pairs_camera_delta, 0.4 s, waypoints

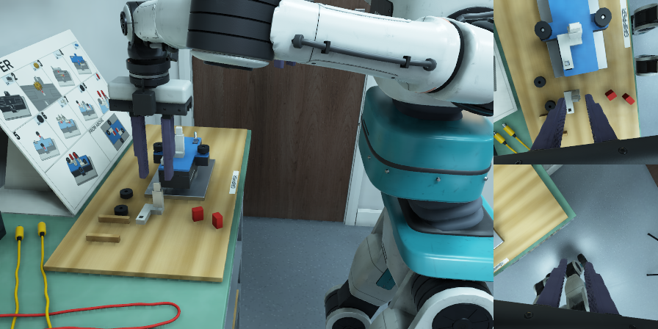R 94 -253 1080, -3 89 45, 74 -28 61, 31. L -163 12 794, -3 89 45, 99 8 -9, 34. Base. Camera 469, 3 -89 -45

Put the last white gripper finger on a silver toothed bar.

R: position x=+0 y=+0 z=+0 | L: position x=-2 y=+52 z=+26 rotation rx=-0.2 ry=+0.0 rz=-0.1 | base forward=+0 left=+0 turn_left=+0.0
